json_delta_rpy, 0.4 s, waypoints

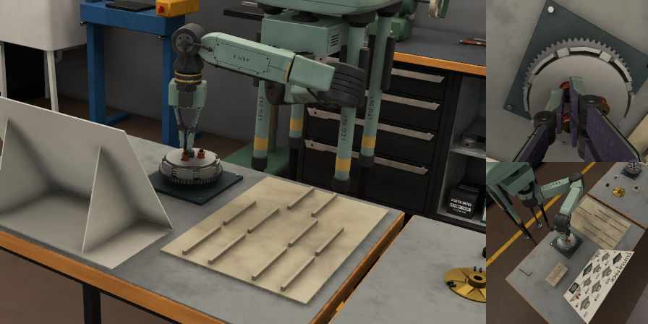R 614 -74 95, 0 0 -100, -46 89 0, 5. Base. Camera 1826 771 655, -80 -45 -38, -51 86 5

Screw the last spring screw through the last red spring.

{"arm": {"position": {"x": -1.4, "y": -0.2, "z": 0.0}, "rotation": {"roll": 0.3, "pitch": 0.3, "yaw": -48.6}, "grip": 0.00}, "base": {"forward": 0.0, "left": 0.1, "turn_left": 0.0}}
